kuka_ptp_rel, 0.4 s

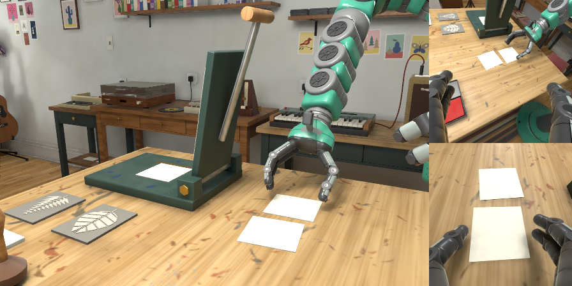R joints -11 8 23 32 32 1 -19, 612 -7 39, 44 56 -70, 84 -54 9, 90, tips 0 -54 146, 12 53 146, -12 52 147. L joints 12 5 27 21 2 27 0, 556 308 230, 29 -75 -59, -89 -44 12, 126, tips 0 75 145, 12 -74 147, -12 -74 147. Camera 837 637 308, -10 -96 -26, -99 10 -1

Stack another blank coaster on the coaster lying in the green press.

R: PTP_REL {A1 -1.10, A2 0.75, A3 1.84, A4 -0.06, A5 -1.71, A6 -0.78, A7 -1.46}
R: GRIP(89.8)
